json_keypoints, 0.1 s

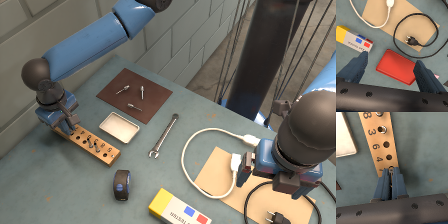R 443 -563 55, 0 0 -100, 94 -34 0, 9. L 562 -42 229, 0 0 -100, 0 100 0, 94. Base. Camera 799 -189 745, -57 -12 -82, -23 97 1
{"right": {"points": [442.8, -563.1, 174.7, 429.4, -558.4, 54.7, 456.7, -568.2, 54.7]}, "left": {"points": [562.3, -41.7, 348.9, 562.2, 15.3, 228.9, 562.2, -98.7, 228.9]}, "base": [0.0, 0.0, 0.000]}

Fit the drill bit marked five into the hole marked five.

{"right": {"points": [452.9, -535.6, 200.3, 443.5, -532.1, 80.3, 462.3, -538.9, 80.3]}, "left": {"points": [562.0, -41.3, 349.1, 561.9, 15.7, 229.1, 561.9, -98.3, 229.1]}, "base": [0.1, 0.1, 0.000]}
